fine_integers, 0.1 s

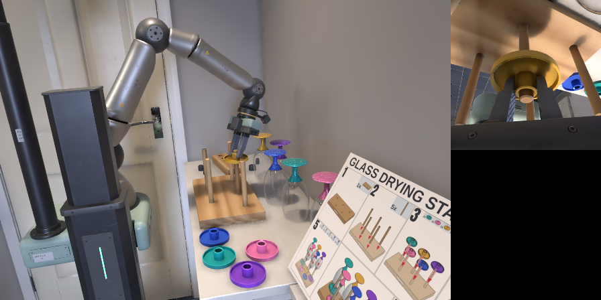R 98 -409 168, -20 38 -90, -88 -48 0, 24. Base. Camera -923 -211 489, 95 -15 -28, -18 -98 -8
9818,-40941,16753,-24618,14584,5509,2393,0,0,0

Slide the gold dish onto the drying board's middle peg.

9877,-40944,12803,-24640,14595,5480,21,4,-1,0
